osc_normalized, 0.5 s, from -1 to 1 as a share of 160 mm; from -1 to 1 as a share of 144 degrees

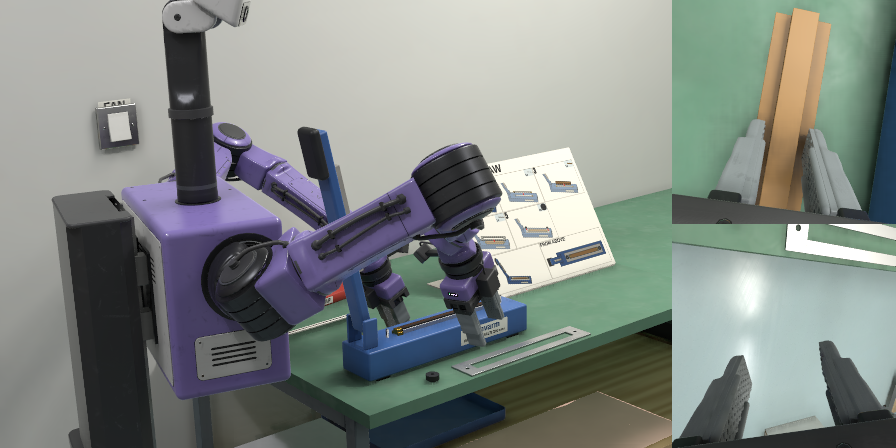R 497 -69 138, 38 16 -91, 78 48 41, 56. L 501 290 21, 39 10 -91, 24 -97 0, 32. Base. Camera -284 -1479 736, 34 91 -25, 93 -36 -5

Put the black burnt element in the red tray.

[0.000, 0.000, 0.000, 0.000, 0.000, 0.000, -0.20, -0.024, -0.010, 0.062, 0.000, 0.000, 0.000, -0.20, 0.000, 0.000, 0.000]
